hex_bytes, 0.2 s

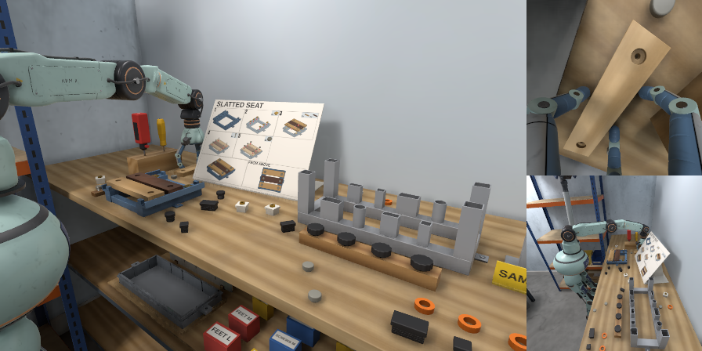R -271 338 1205, 0 100 0, -84 0 55, 79, tips 0 -47 146, 41 24 147, -41 24 147. Base. Camera 354, 0 30 95, 100 2 0

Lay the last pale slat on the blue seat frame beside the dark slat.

8008007F680080080097880082D8007C47DC80183C7DC801800800800
